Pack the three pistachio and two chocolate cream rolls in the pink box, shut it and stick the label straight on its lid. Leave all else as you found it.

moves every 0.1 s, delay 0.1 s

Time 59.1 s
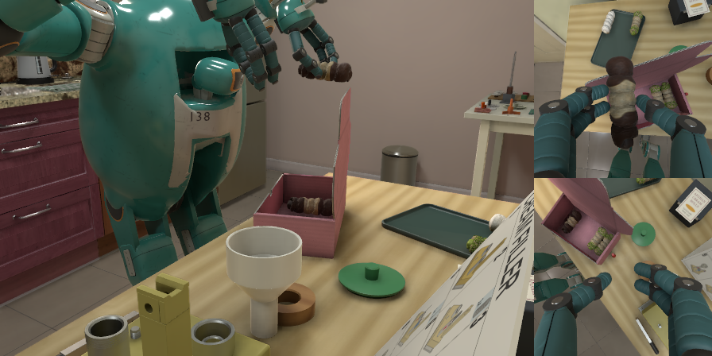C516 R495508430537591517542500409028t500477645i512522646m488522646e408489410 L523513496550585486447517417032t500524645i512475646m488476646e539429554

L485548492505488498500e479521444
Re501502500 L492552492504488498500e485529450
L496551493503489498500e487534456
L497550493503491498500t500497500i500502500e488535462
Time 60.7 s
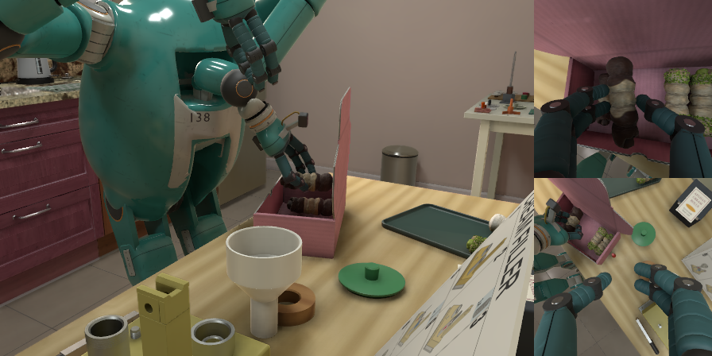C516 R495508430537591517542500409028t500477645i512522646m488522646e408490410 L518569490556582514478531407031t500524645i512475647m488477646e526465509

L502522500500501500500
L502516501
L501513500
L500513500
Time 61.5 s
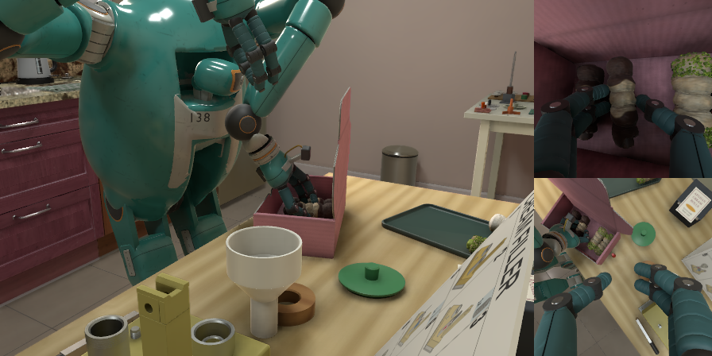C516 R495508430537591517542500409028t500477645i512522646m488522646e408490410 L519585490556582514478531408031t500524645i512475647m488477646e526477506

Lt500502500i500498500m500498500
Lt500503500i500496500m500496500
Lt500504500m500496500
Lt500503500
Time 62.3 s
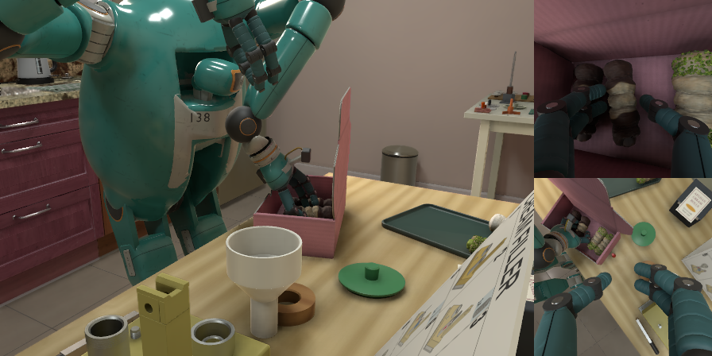C516 R495508430537591517542500409028t500477645i512522646m488522646e408490410 L519585490556582513478531408041t500530646i512471647m488472646e526478506

L506490504
L506494509e503491504
L506498512
L505499513
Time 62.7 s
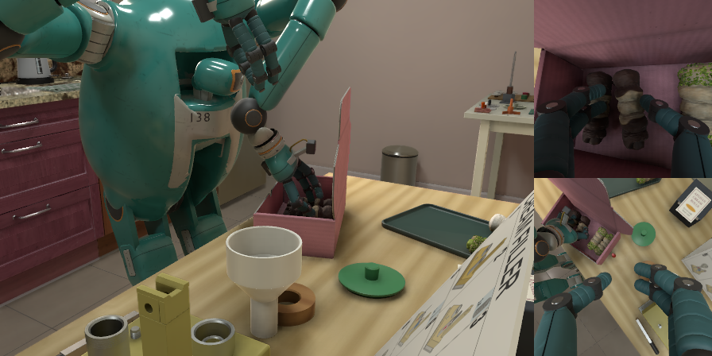C516 R495508430537591517542500409028t500477645i512522646m488522646e408490410 L522581493556582513477531408041t500530646i512471647m488472646e528473507

L504501513m500499501
L504501512
L503500508
Lm500499500
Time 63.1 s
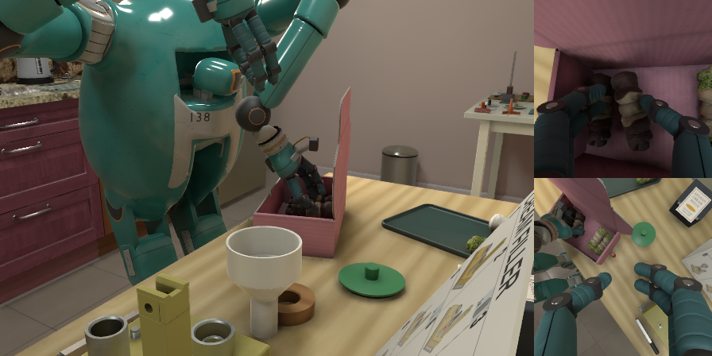C516 R495508430537591517542500409028t500477645i512522646m488522646e408490410 L524581498556582513477531408041t500530646i512471647m488472647e530472509

hold
hold
L498485498
L496468496
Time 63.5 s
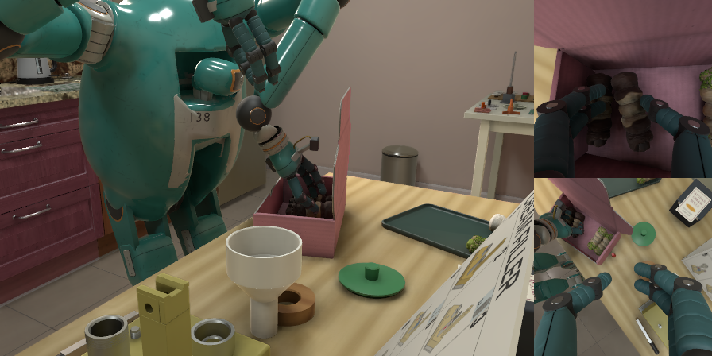C516 R495508430537591517542500409028t500477645i512522646m488522646e408490410 L524581498556582514478531408042t500530646i512471647m488471647e530472509

L494456495
L494451494
L496449493500501501500e498460519
L498448494499503501500t500501500i500499500m500499500
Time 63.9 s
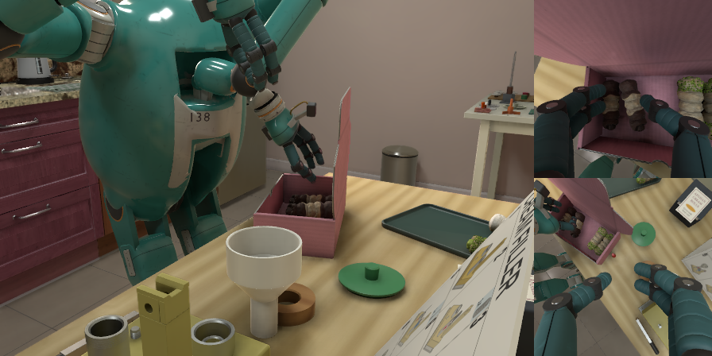C516 R495508430537591517542500409028t500477645i512522646m488522646e408490410 L522561496556582513477530408042t500530646i512471647m488471647e530458514

L500447493498504501500
L503448493497504502500
L505448492497505502500
L507449492497506502500
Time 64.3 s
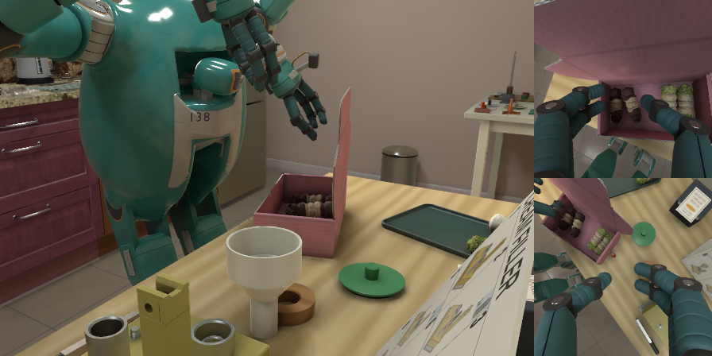C516 R495508430537591517542500409028t500477645i512522646m488522646e408490410 L522537492555584506471526408043t500531646i512470647m488470647e532442527

L511450491497506502500e507477535
L516454488496507502500e508482535
L526462483495508502500
L536474480496508502500
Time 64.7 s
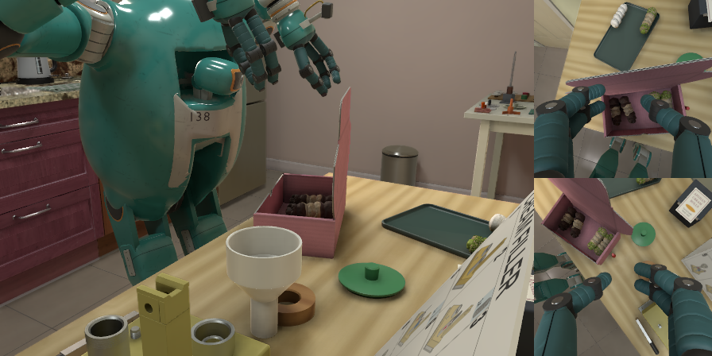C516 R495508430537591517542500409028t500477645i512522646m488522646e408490410 L528516487552586496460519410043t500531646i512470647m488470647e535432542

L543490477496507501500
L545506477497506501500
L544516478497506500500e517518501
L543521478497506500500e516520498
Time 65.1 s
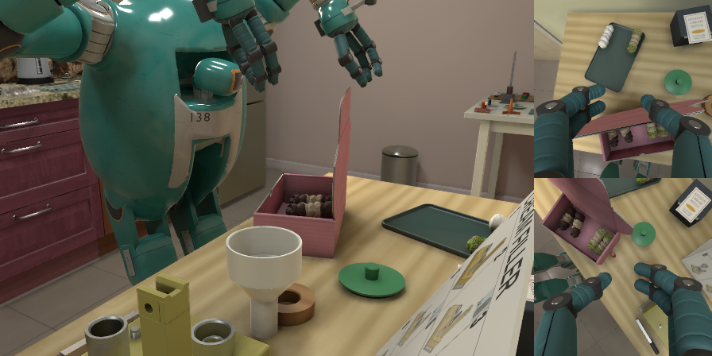C516 R495508430537591517542500409028t500477645i512522646m488522646e408490410 L547514477548587486451514414043t500531646i512470647m488470647e544436550

L541525479497506500500e516521498
L541528480496506500500
L540530481496507501500
L538531482497507501500
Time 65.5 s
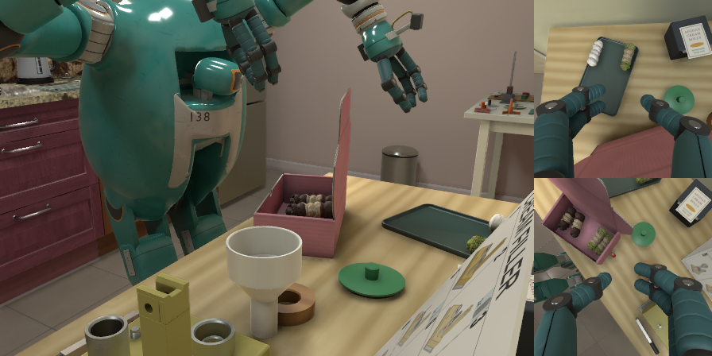C516 R495508430537591517542500409028t500477645i512522646m488522646e408490410 L565526467546586478443509419043t500531646i512470647m488470647e552446549

L537533483497507500500
L536535483497507500500
L535535483496507500500
L534536483496508500500
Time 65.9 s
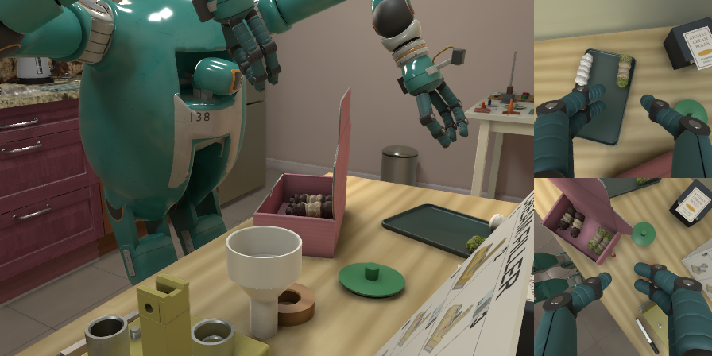C516 R495508430537591517542500409028t500477645i512522646m488522646e408490410 L581540459542586470434505425043t500531646i512470647m488470647e558459547

L533537484497507501500e506532490
L531538485497506501500
L525539487497506500500
L518538490498504500500
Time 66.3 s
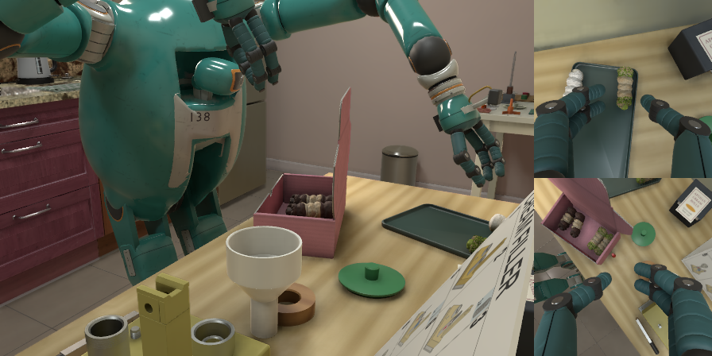C516 R495508430537591517542500409028t500477645i512522646m488522646e408490410 L596559452537585461426501433043t500531646i512470647m488470647e561478541

L510533495499502500500
L502527498499501500500
L499515499
L500505500
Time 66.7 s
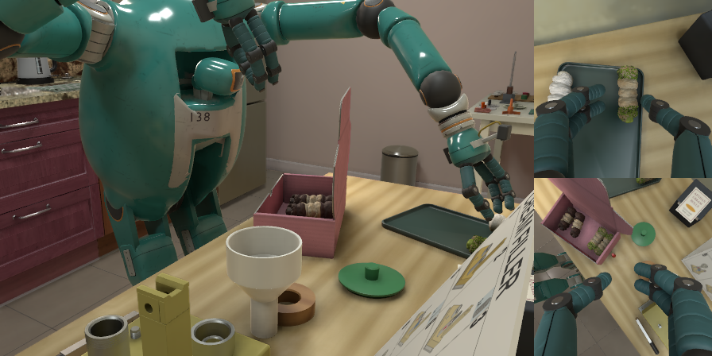C516 R495508430537591517542500409028t500477645i512522646m488522646e408490410 L599570450536584460425500434043t500531646i512470647m488470647e561486539

hold
hold
L500510494500498500500
L501520488500495500500
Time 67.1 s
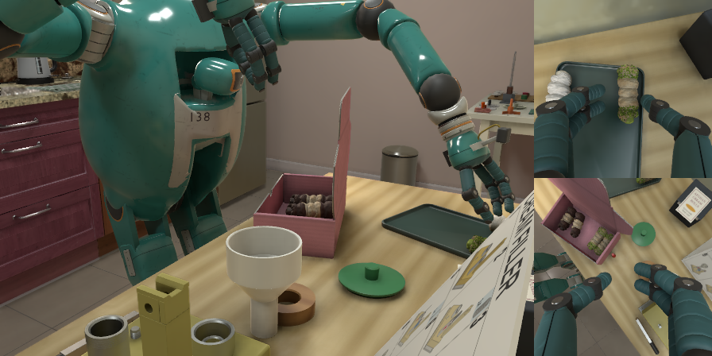C516 R495508430537591517542500409028t500477645i512522646m488522646e408490410 L599572449536584460426500433043t500531646i512470647m488470647e560488537

L501524488500495500500
L502520491499497500500
L503517496499498499500
L503515501
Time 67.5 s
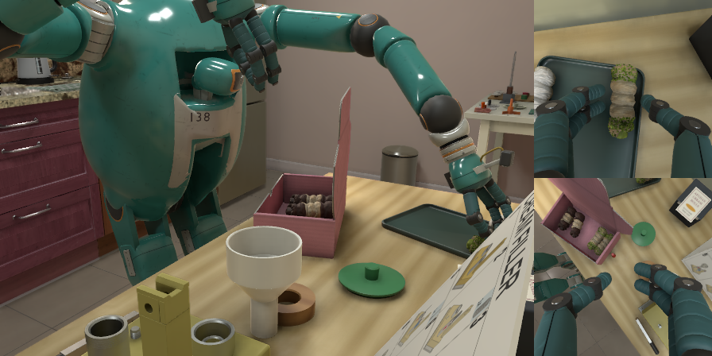C516 R495508430537591517542500409028t500477645i512522646m488522646e408490410 L600581446538584461429500429043t500531646i512470647m488470647e557496532

L504510504500500500500
L506506506
L505506505
L502508503
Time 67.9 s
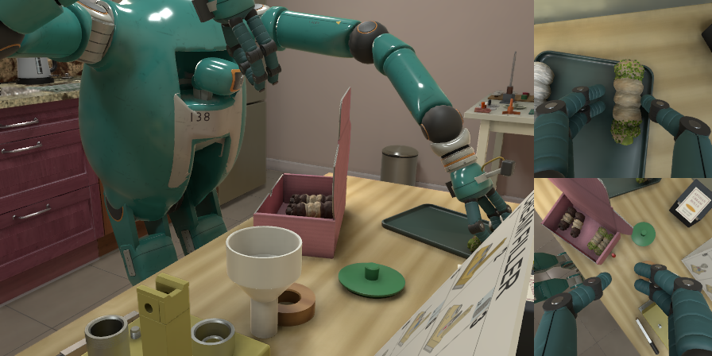C516 R495508430537591517542500409028t500477645i512522646m488522646e408490410 L602585447539584461430500429044t500531646i512470647m488470647e556499532

L501506500
hold
L500500500
hold
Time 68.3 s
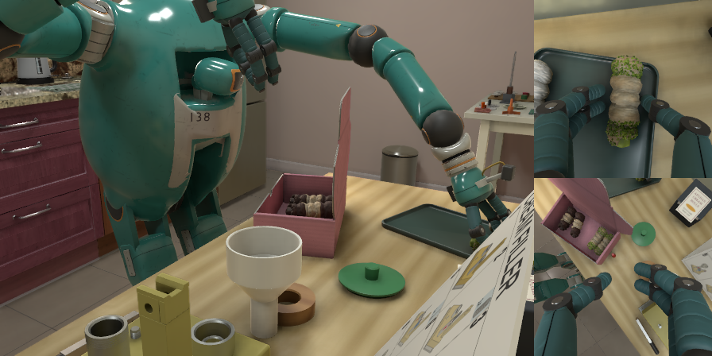C516 R495508430537591517542500409028t500477645i512522646m488522646e408490410 L602587448539584461430500429044t500531646i512470647m488470647e556501532

Lt500495500i500505500m500505500
hold
Lt500495500i500505500m500505500
Lt500495500i500505500m500505500
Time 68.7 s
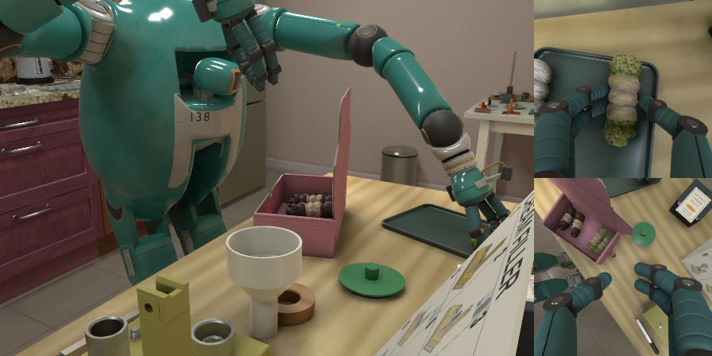C516 R495508430537591517542500409028t500477645i512522646m488522646e408490410 L602587448539584461430500429036t500527646i512474647m488473647e556501532

Lt500499500i500506500m500499500
Lt500498499i500501499m500501499
Lt500495498i500503499m500503499
Lt500494498m500504499
hold
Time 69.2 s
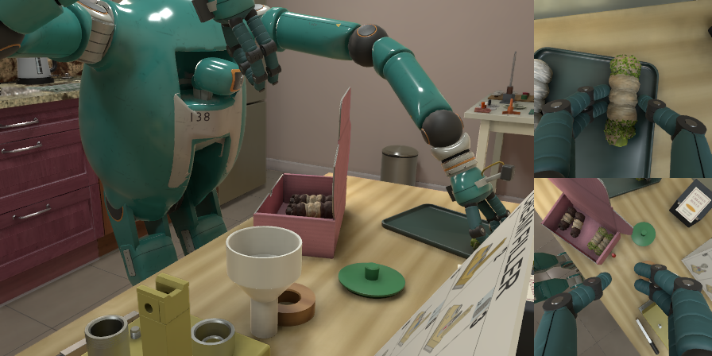C516 R495508430537591517542500409028t500477645i512522646m488522646e408490410 L602587448539584461430500429034t500526646i512476647m488474646e556501532

hold
L500486500
L500473500
L500466500i500504499
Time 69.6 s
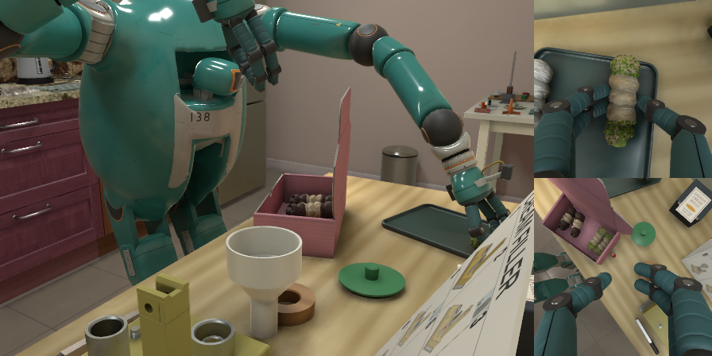C516 R496508430537591517542500409028t500477645i512522646m488522646e408490410 L602585448539584461430500429033t500525645i512476647m488475646e557500532

L497467501
L494466501500499501500e504471506
L490467502
L486468503500499501500
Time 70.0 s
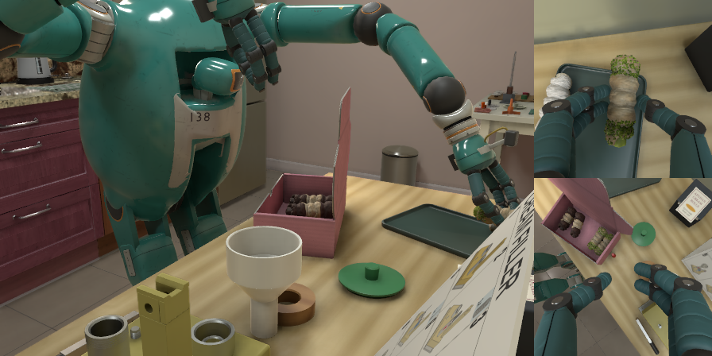C516 R496508430537591517542500409028t500477645i512522646m488522646e408490410 L601570448539584461430500429032t500525645i512477647m488475646e559488535

L482466503500498502500
L477462504501497502500
L472459504501497502500
L469458505500497503500
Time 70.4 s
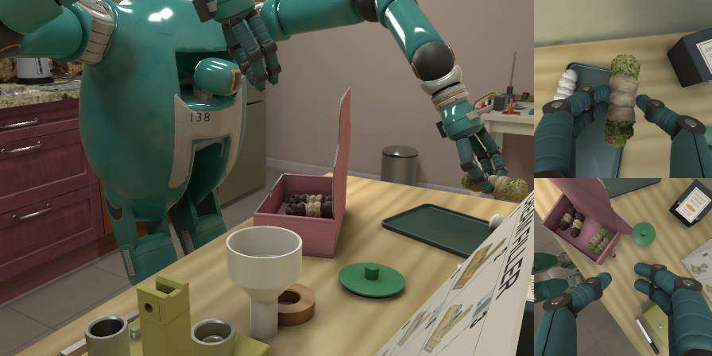C516 R496508430537591517542500409028t500477645i512522646m488522646e408490410 L593554450538585463432499427031t500525645i512477647m488475646e560475539

L467459506500497503500
L466461507501497503500e492468508
L465463507501497503500e490470506
L463465509501496503500e489471507
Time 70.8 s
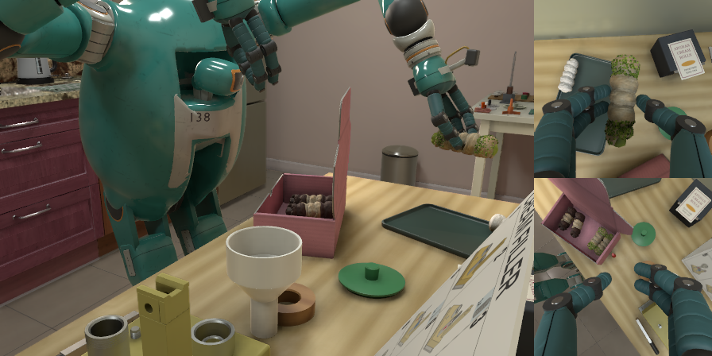C516 R496508430537591517542500409028t500477645i512522646m488522646e408490410 L579536452537586465436496424031t500524645i512477647m488475646e557461544

L460467510500496502500e489474507
L459472512501496502500e489477505
L458472512501496502500
L457476514501496501500
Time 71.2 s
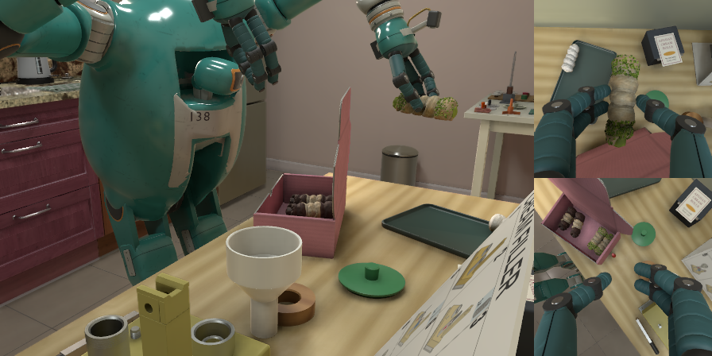C516 R495508430537591517542500409028t500477645i512522646m488522646e408490410 L561521457536587468440495420031t500524645i512477647m488476646e553448547

L455476515500495501500
L454481516501495501500
L453484516501495501500e481479498
L453490518501494501500e480479497
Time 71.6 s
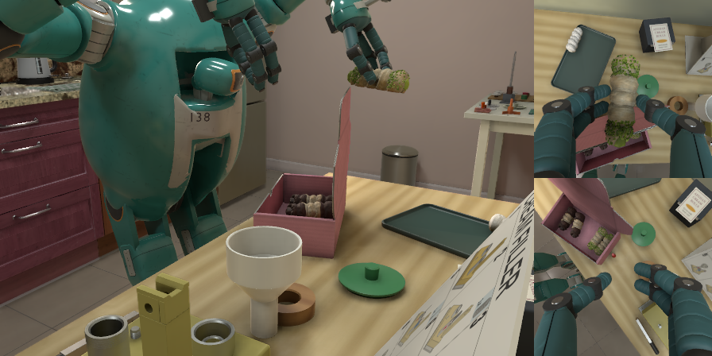C516 R495508430537591517542500409028t500477645i512522646m488522646e408490410 L542511464537588471446495416031t500524645i512477647m488476646e546439548

L453496520501493500500e479482494
L456507521501492500500e478485487
L460521521501490500500
L472536519501489499500
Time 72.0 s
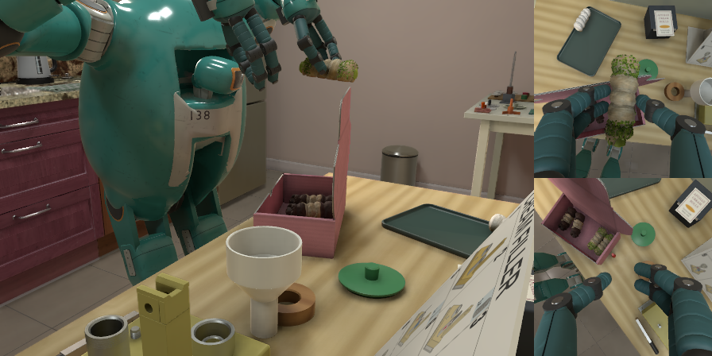C516 R495508430537591517542500409028t500477645i512522646m488522646e408489410 L522510473541588476455496411031t500524645i512477646m488476646e537431546

L483543516501489498500
L492549514501490498500e488513470
L497550512501491498500e490517470
L499550511501491499500e491523469
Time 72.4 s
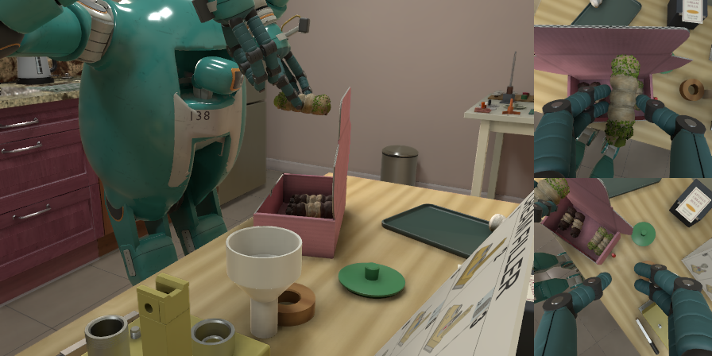C516 R496508430537591517542500409028t500477645i512522646m488522646e408490410 L513528481547587484470498404031t500524645i512477646m488476646e530434533

L501550510500491499500
L503551508500493499500
L504549505501495499500
L505540502500497499500
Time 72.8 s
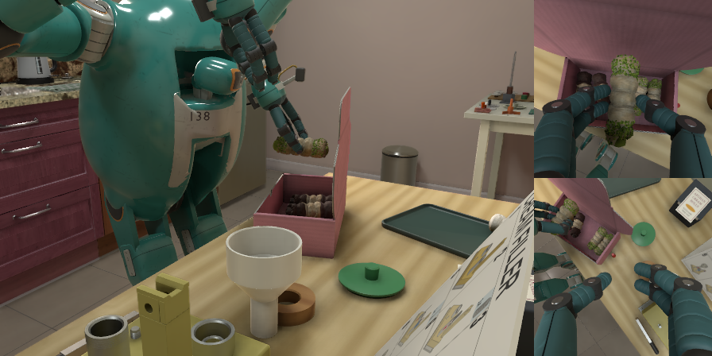C516 R495508430537591517542500409028t500477645i512522646m488522646e408490410 L514550486550586491483500402031t500524645i512477646m488476646e527445520

L506529500
L504515500500500500500e499509494
hold
hold
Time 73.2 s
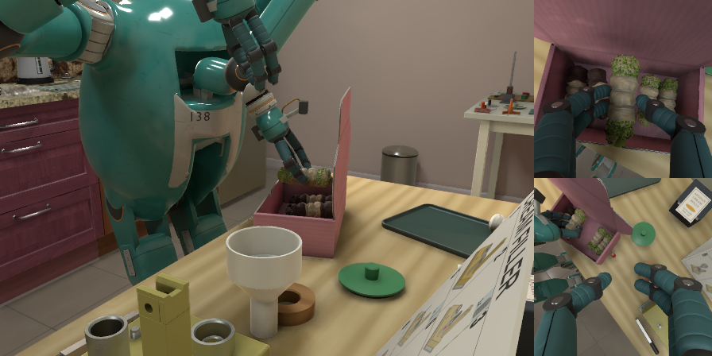C516 R496508430537591517542500409028t500477645i512522646m488522646e408490410 L516564486551586493485500401031t500524645i512477646m488476646e527455514

hold
L502512499
L504525498
L504529497
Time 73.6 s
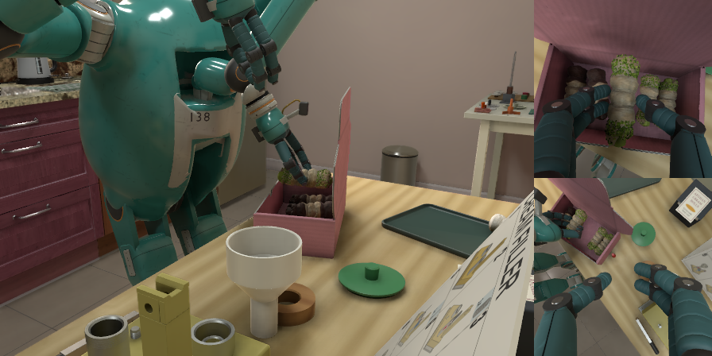C516 R495508430537591517542500409028t500477645i512522646m488522646e408490410 L516566486551586493485500401031t500524645i512477646m488476646e527456513

L504527497
L502522499
L501516500
L501513500
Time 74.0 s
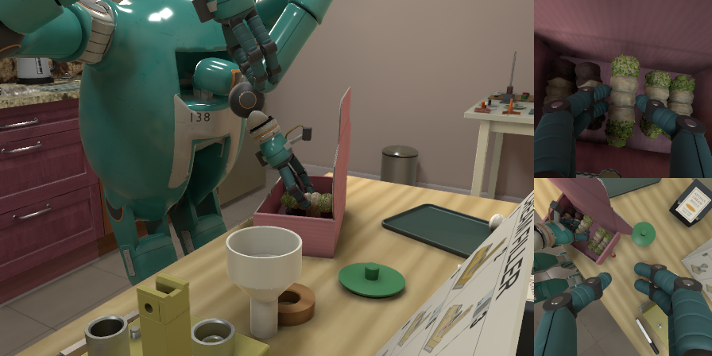C516 R495508430537591517542500409028t500477645i512522646m488522646e408490410 L517578485551586493485500401031t500524645i512477646m488476646e527468509

L500513500
L500513500e496509495
L500512500t500498500
L500508500t500499500i500501500m500501500
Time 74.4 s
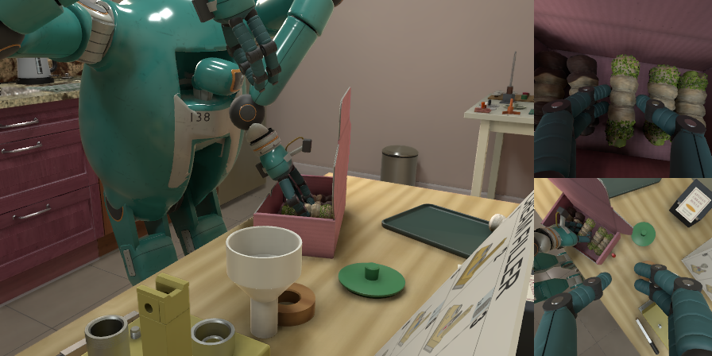C516 R495508430537591517542500409028t500477645i512522646m488522646e408490410 L518583485551586493485500401031t500524645i512477646m488476646e527471508

Lt500501500i500499500m500499500
Lt500502500i500497500m500497500
Lt500503500i500496500m500496500
Lt500503500i500496500m500496500
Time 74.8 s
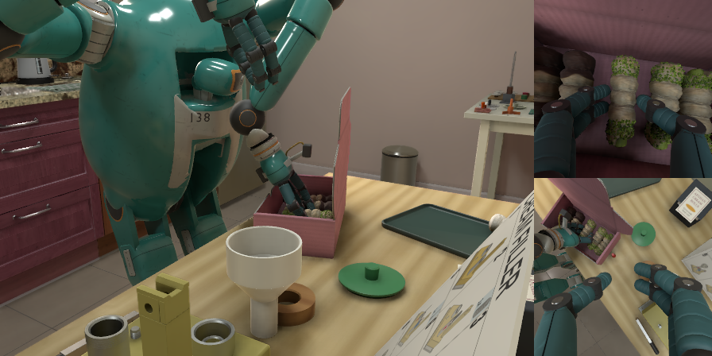C516 R495508430537591517542500409028t500477645i512522646m488522646e408490410 L518585485551586493485500401033t500526645i512476647m488475646e526473507

hold
Lm500497500
Lt500502500
Lm500498500
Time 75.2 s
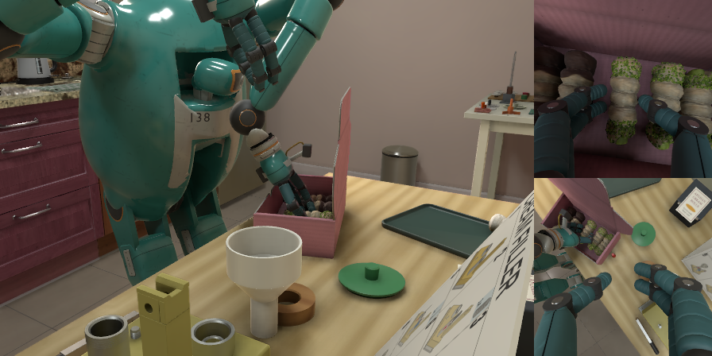C516 R495508430537591517542500409028t500477645i512522646m488522646e408490410 L518585485551586493485500401039t500528645i512473647m488472646e526473507

hold
Lt500501499
hold
L500498500
